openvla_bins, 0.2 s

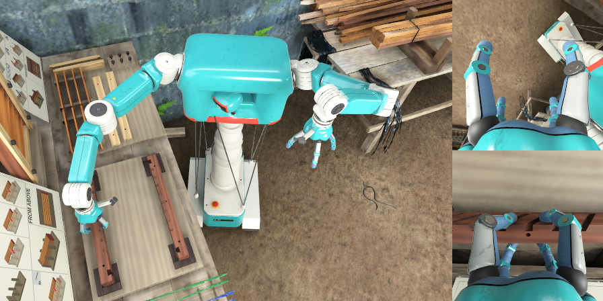R -461 251 1251, -6 56 83, -40 75 -53, 46, tips 0 -32 123, 34 0 123, 0 28 122, -28 0 122. L 276 -14 1155, -6 58 81, -100 -4 -4, 126, tips 0 73 123, 73 0 123, 0 -73 123, -73 0 123. Base. Camera 1253, 6 -58 -81

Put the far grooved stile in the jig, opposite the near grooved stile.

129 130 128 127 128 128 64 128 128 128 128 128 128 128 128 128 128 128 128 128 128 128 128 128 128 255 128 128 128 128 128 128 128 128 128 128 128 128 128 128 128
